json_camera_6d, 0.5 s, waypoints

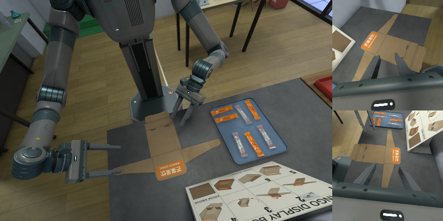R -191 193 584, 74 18 65, 22 84 -49, 80. L 55 46 724, -37 84 40, -72 -53 45, 50. Base. Camera 763, -11 -52 -85
{"right": {"position": [-0.191, 0.193, 0.584], "rotation": [0.640, -0.504, -0.580, 0.222, 0.844, -0.488], "gripper": 0.080}, "left": {"position": [0.055, 0.046, 0.724], "rotation": [-0.588, 0.124, -0.800, -0.720, -0.532, 0.447], "gripper": 0.050}, "base": [0.000, 0.000, 0.000]}

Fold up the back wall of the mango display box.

{"right": {"position": [-0.180, 0.219, 0.605], "rotation": [0.729, -0.503, -0.464, 0.260, 0.831, -0.491], "gripper": 0.080}, "left": {"position": [0.008, 0.113, 0.755], "rotation": [-0.642, 0.229, -0.732, -0.699, -0.567, 0.436], "gripper": 0.050}, "base": [0.000, 0.000, 0.000]}
